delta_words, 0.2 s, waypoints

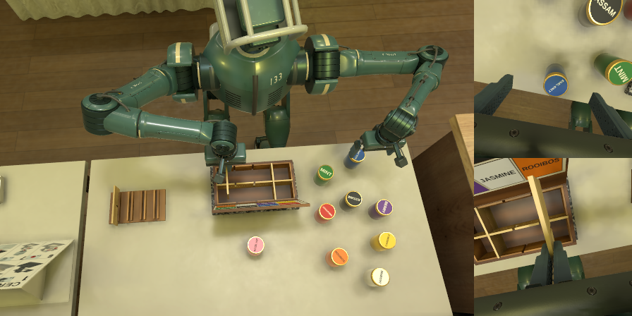R -36 980 343, 0 100 -5, -100 -1 -7, 4. L 419 1011 404, 0 100 0, -100 0 -7, 110. Base. Camera 1929, 0 93 36, 100 0 0

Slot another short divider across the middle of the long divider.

R right 50 down 10 away 7 tipaway 3 close 4 B500500500
